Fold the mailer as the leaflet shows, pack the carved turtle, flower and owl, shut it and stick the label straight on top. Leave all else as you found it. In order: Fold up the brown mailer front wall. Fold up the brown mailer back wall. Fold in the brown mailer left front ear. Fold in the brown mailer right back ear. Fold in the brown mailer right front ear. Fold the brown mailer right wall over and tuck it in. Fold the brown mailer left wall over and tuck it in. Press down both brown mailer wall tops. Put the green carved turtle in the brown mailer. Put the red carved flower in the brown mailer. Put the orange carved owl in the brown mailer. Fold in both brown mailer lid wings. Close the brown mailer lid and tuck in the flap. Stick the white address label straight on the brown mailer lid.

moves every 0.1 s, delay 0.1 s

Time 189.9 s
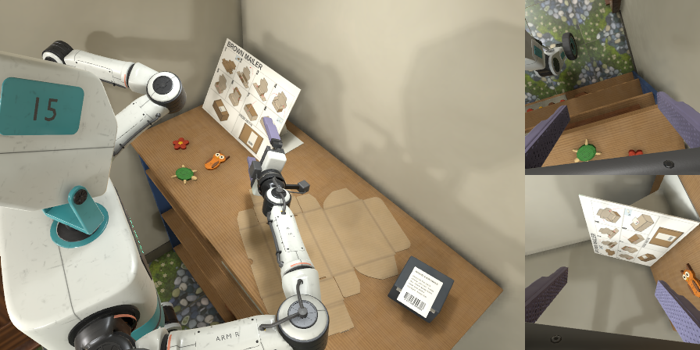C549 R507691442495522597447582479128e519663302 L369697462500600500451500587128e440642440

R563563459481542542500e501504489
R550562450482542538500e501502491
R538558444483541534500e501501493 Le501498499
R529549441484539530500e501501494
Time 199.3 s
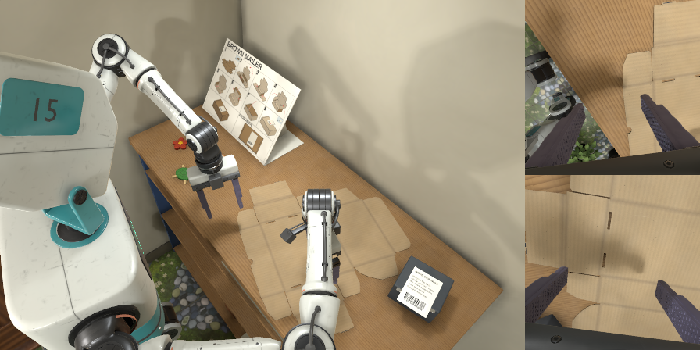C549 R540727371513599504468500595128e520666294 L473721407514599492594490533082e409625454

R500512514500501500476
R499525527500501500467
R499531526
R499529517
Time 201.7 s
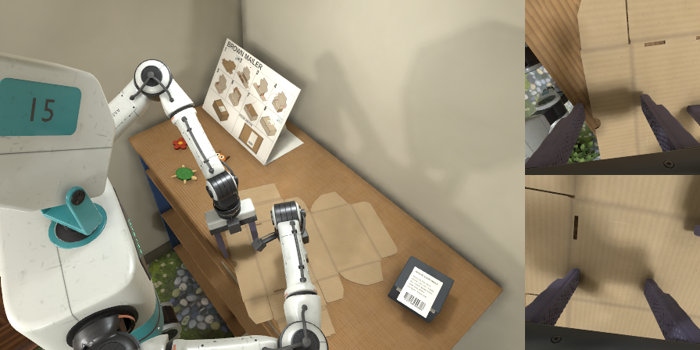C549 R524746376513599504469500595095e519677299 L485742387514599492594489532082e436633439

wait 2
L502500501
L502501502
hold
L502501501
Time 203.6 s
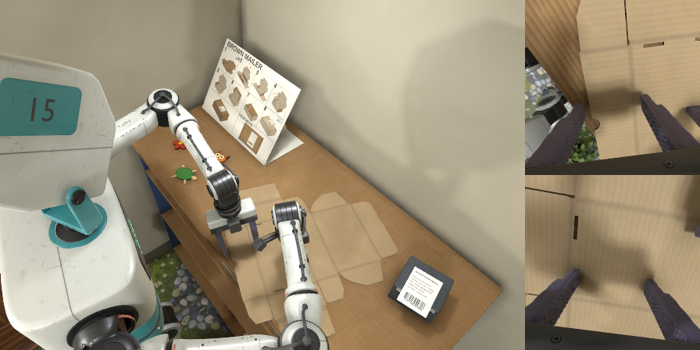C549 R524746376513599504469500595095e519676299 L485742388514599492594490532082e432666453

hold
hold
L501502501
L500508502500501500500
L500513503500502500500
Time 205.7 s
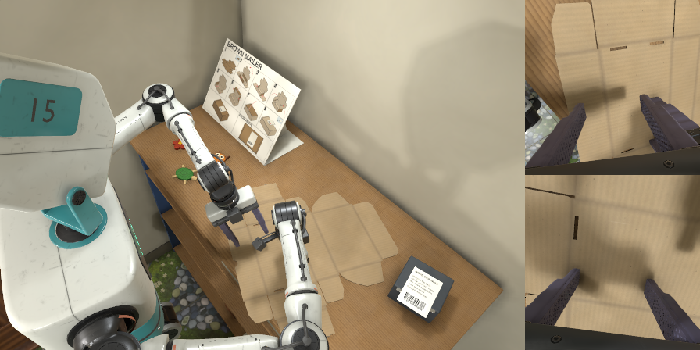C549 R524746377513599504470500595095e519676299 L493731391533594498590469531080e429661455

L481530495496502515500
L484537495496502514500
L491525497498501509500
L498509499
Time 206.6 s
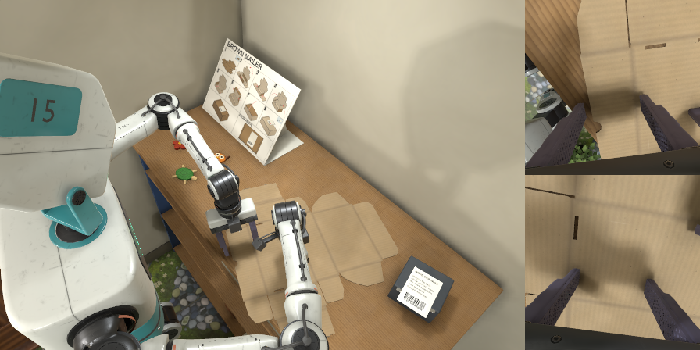C549 R524746377513599504470500595095e519676299 L485744389513599492595490530080e431668454

L501510502499501500500
L506507503
L510504504
L513504505
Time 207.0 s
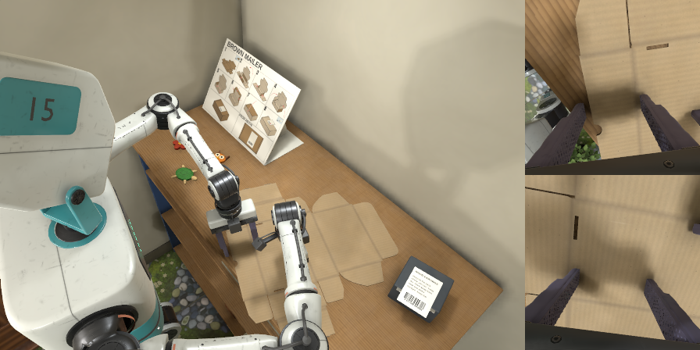C549 R524746377514599505470500595095e519676299 L485745389512599490595491529081e431668454

L513503504
L510501503
L507497502501500497500
L508489503501500496500
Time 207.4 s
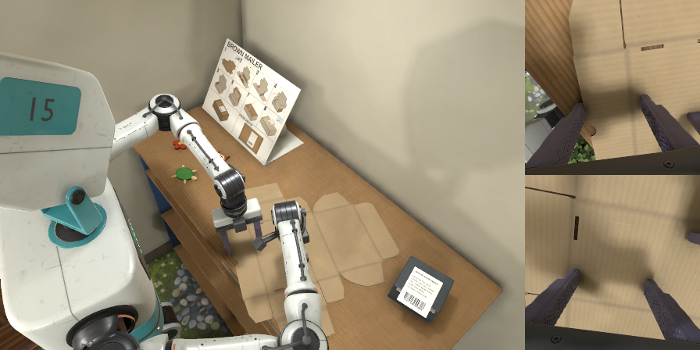C549 R524746377514599505470500595095e519676299 L487745390511599490595492529081e432668453

L509481503501499495500
L507481502502499493500
L507484502502499492500
L508486503502499492500
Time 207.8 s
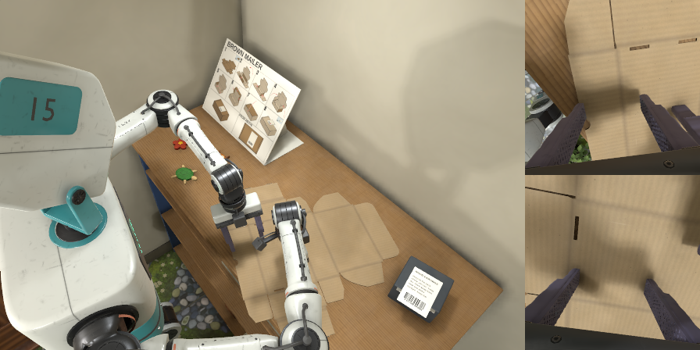C549 R524746377513599504470500595095e519676299 L490738391520598493594483529080e431664454

L509486503502499492500
L510488503502499492500
L508491503502499493500
L497500499500500501500
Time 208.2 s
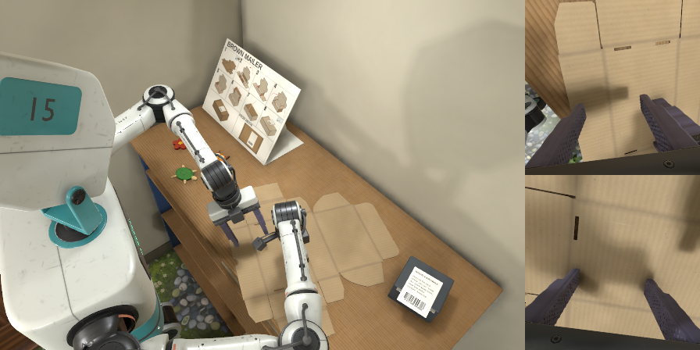C549 R524746377514599504470500595095e519676299 L493732392532595497591471530080e429662456

L484513495497501510500e502500498
L481528494496502514500e505509496
L484535495496502514500
L490525497498501509500
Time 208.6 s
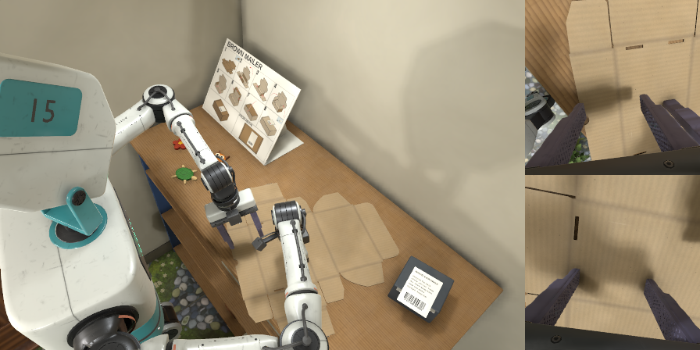C549 R524746377513599504470500595095e519676299 L487739390519598493594484529080e431665454

L497510500
hold
hold
L504503502499501500500
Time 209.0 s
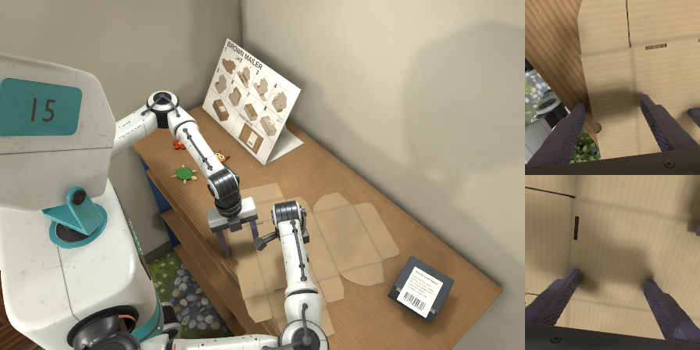C549 R524746377514599504470500595095e519676299 L485744390514599492595489529080e431667454

L506506504
L507506504
L507501503501500500500
L509488503502500498500
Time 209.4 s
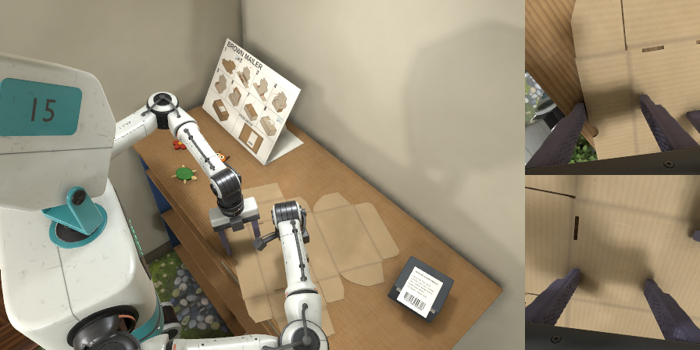C549 R524746377514599504470500595095e519676299 L487745391513599491595490528080e431668454

L513478504503500494500
L516477504506499489500
L515483504509498487500
L514487503510499487500
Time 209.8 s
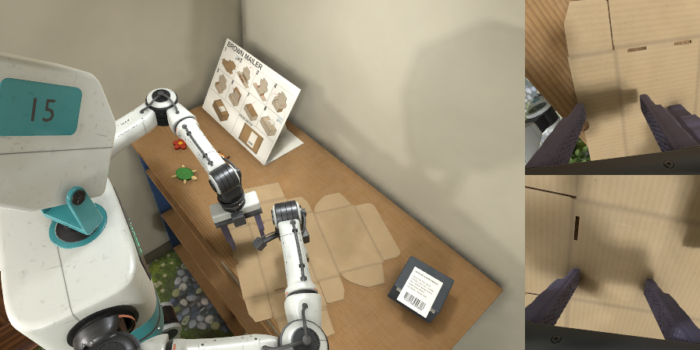C549 R524746377514599505470500595095e519676299 L491737392524597498593478528080e432662453

L515486504510499486500
L518486505508499486500
L521487505506500485500e502491497
L526491506505500484500
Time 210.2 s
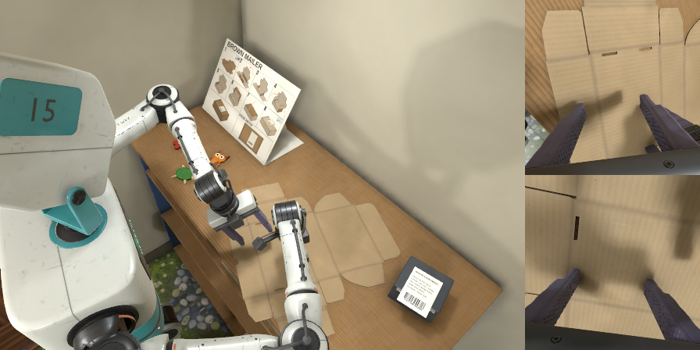C549 R524746377514599505470500595095e519676299 L498731394543589511586455525080e434658451

L530496508505500484500
L529506508504500484500
L524513506504500485500
L514511503502500491500
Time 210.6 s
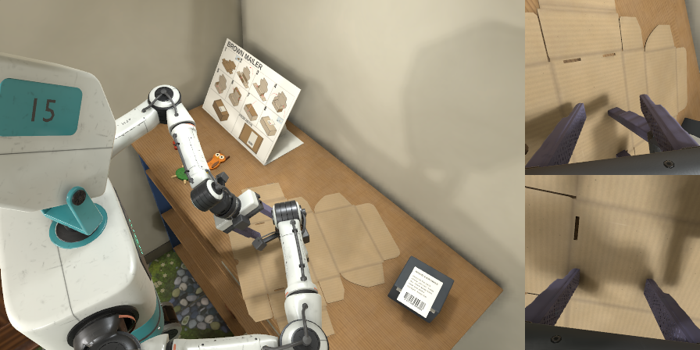C549 R524746377514599505470500595095e519676299 L510731397563575518572434521080e435663450

hold
hold
L500501501500500501500
L497498500499500507500
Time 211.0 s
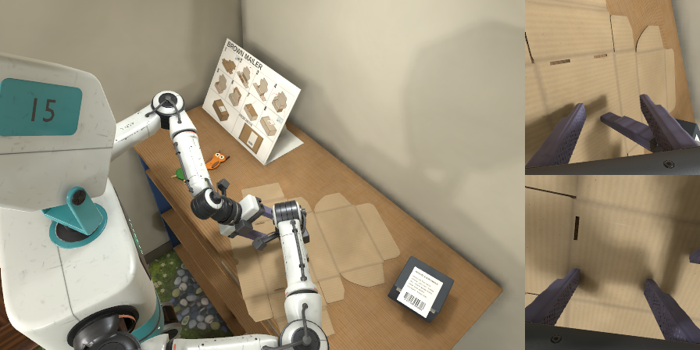C549 R524746377514599505470500595095e519676299 L512732398567572519569430520080e435664450

L494494499497500513500
L490493497496500516500
L486495496495500517500
L484496497495499516500
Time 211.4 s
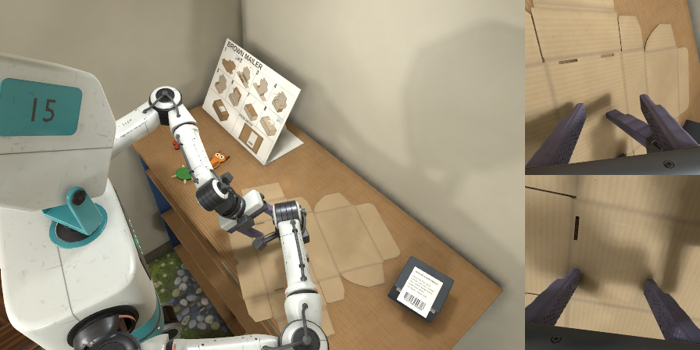C549 R524746377514599505470500595095e519676299 L508730397553584515580445523080e435658450

L484495498495496515500
L487491500494493513500e500489498
L489487502493490511500
L489484503493489511500
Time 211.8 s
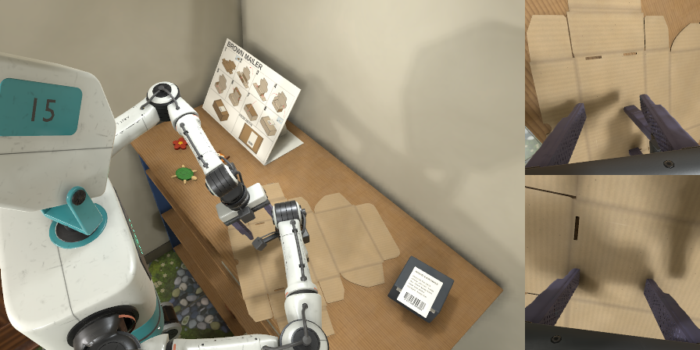C549 R524746377514599505470500595095e519676299 L501726396534594510588465533080e435654450

L490486502494490510500
L495491501496494506500
L499497501499498503500
L501501501
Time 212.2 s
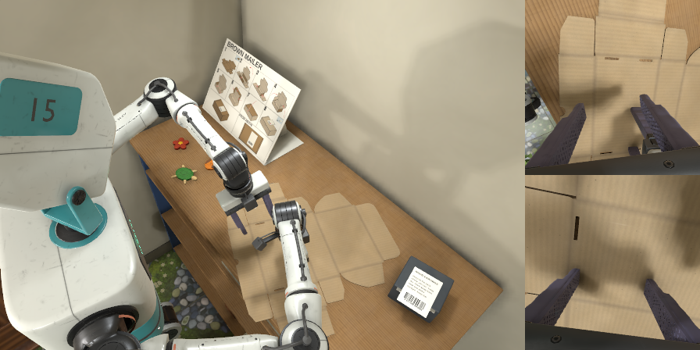C549 R524746377514599505470500595095e519676299 L497721396522597505586478546080e434653450

hold
hold
hold
L501502500
hold
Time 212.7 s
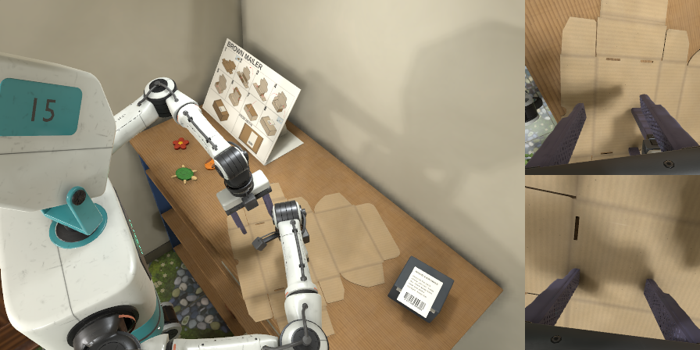C549 R524746377514599505470500595095e519676299 L497721396521597506586478545080e435653450

hold
hold
L507502509497492500500
L513503518495485500503
L516503522495483501500
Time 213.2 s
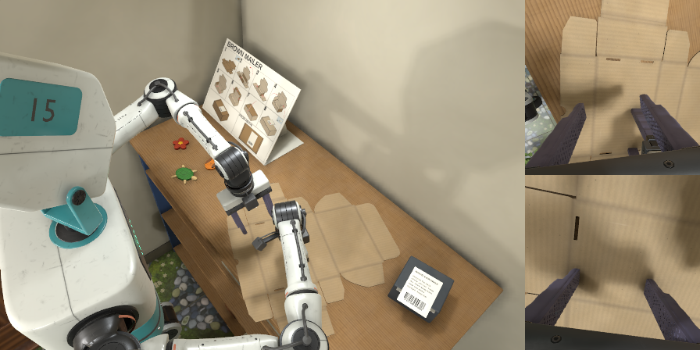C549 R524746377514599505470500595095e519676299 L499721399521598505582479553080e434654451

L516503521495483501500
L515503521494483501500
L515503522494483500500
L516503521495483500500
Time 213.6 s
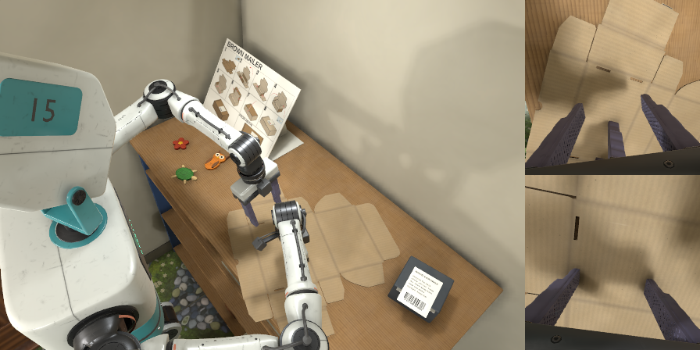C549 R524746377514599505470500595095e519676299 L505722408519598502566486573083e432657452

L516504521495482501500
L516504521495482501500e500501500
L515504520495483500503
L516506518495483500500
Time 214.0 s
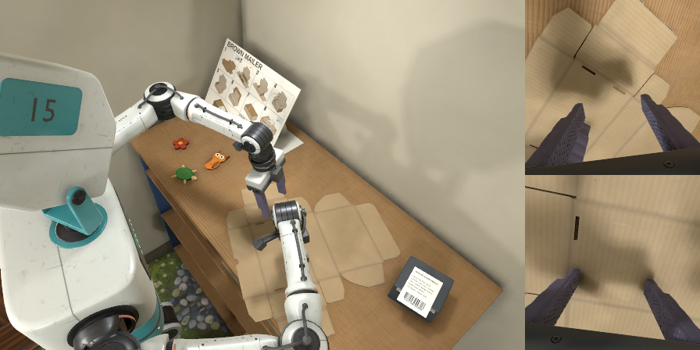C549 R524746377514599505470500595095e519676299 L511723417518598499544493589083e432658453

R499513497500499500500 L518511516495483500500
R498513498501500497500 L519516513496483500500
R498513498501501494500 L519518510496483501500
R499513498502502493500 L519520510496482501500
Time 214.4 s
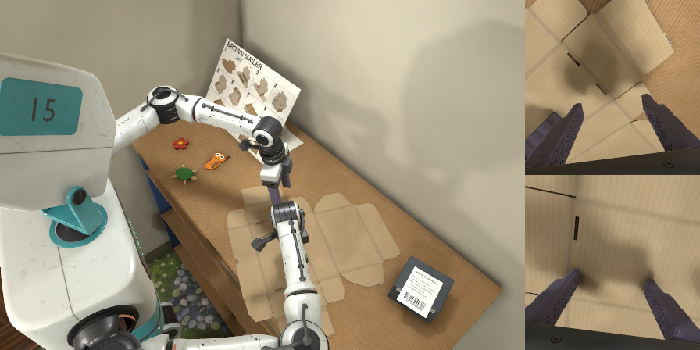C549 R524746377518598506470500595095e519676298 L518728424518598497520500598086e436662450

R499513498502503493500 L520521510496482500500
R499513497502504492500 L520521510496483500500
R499513498502504493500 L520520509496483500500
R499514498501504497500 L519521509496483500500
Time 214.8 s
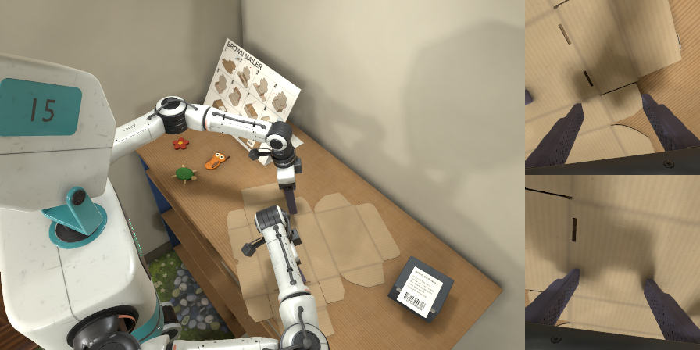C549 R524745377532594510471500596095e519676297 L526737428519598495493506600086e441668445

L518519509496484500500
L512512506498490500500
L505505502500496500500
hold
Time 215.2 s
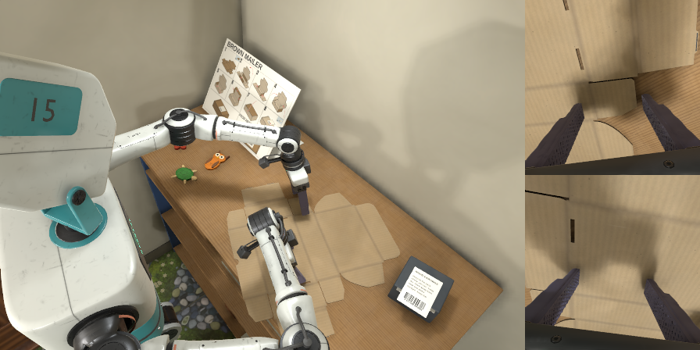C549 R524745377534593510472500596095e519676297 L531743430519598494475511596086e444671441

hold
R499515497498503506500 L493493496503508499483e494490510
R499515497497503509500 L484485490507515498470
R499515497497503510500 L478484486508518497500
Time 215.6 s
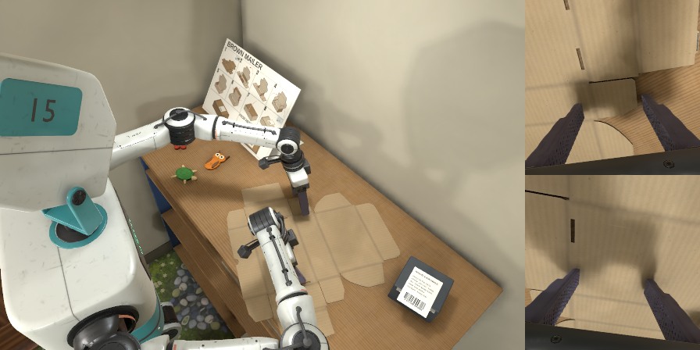C549 R524745377530595509472500596095e519676297 L529740429520598497482507598085e441667445

R498515497497503511500 L476489483506518497470
R498515497497503511500e499503503 L473496480504518497500
R498514497497503510500 L470500476503519497489
R498514497 L468502474503519497500
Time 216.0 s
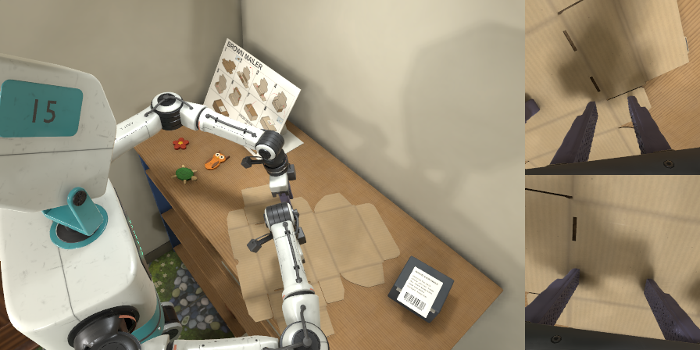C549 R524746377517598505472500596095e519676299 L518736421525597499509498600036e432664453

R498514497499503503500 L468502474502519497490
L468502474502519497500
L469502474502519497489e484497511
L469502474503519497500
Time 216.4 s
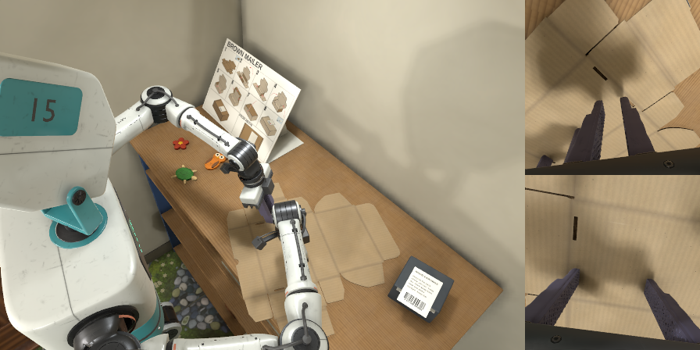C549 R524746377514599504472500596095e519676299 L504736409530595496537492593015e424664459

L468502475503519497494
L468502474502518496500
L469503473502518496495
L476504466503518495500
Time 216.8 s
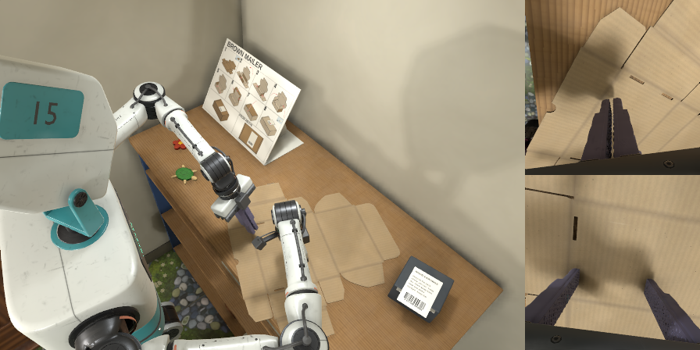C549 R524746377514599504472500596095e519677299 L490737397535593491560485578000e420664462

L484505458503518493500
L490506451503517492500
L493506447502516491500e532506478
L495506446502516490500
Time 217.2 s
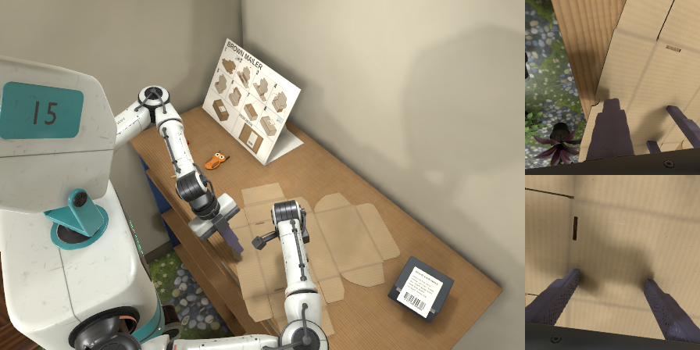C549 R524746377514599504472500596095e519677299 L483739378542590486576473559000e430667455

L495508447502516490500
L497515455502513492500
L500522465501509494500
L503529478500505497500
